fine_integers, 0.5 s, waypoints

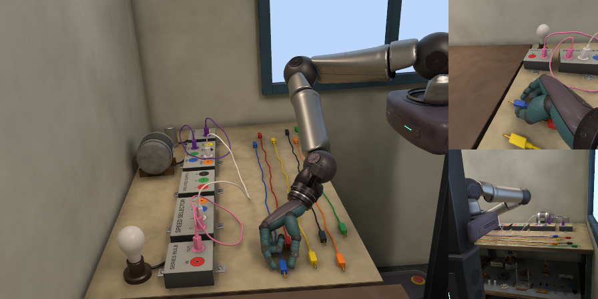R 499 300 14, 1 69 -72, 100 -1 0, 11, tips 16 29 125, 15 65 125, 6 43 74, -10 41 66, -22 39 60. Base. Camera 600 985 580, 0 -92 -40, -100 3 -8
49893,29964,1359,-17846,-17626,-7198,1057,1586,2885,12456,1532,6543,12529,644,4340,7393,-989,4071,6574,-2153,3925,5978,0,0,0

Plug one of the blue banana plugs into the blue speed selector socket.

49920,29980,1276,-17862,-17643,-7212,0,1528,3888,12406,1644,5612,12544,642,4349,7393,-993,4080,6542,-2090,3940,5917,-16,9,0
